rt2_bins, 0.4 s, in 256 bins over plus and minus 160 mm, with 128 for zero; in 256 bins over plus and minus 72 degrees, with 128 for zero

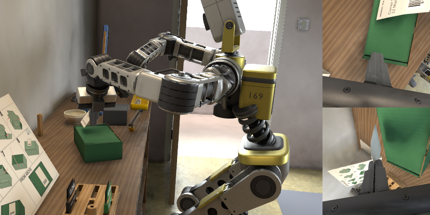R 443 193 872, 34 70 -63, -53 -41 -74, 0. L 409 320 844, 26 -33 -91, -78 -62 0, 0. Base. Camera -104 1348 1203, 27 -93 -26, -96 -29 5

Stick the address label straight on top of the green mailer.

0 128 131 128 128 128 128 255 128 128 128 128 128 128 254 128 128 128
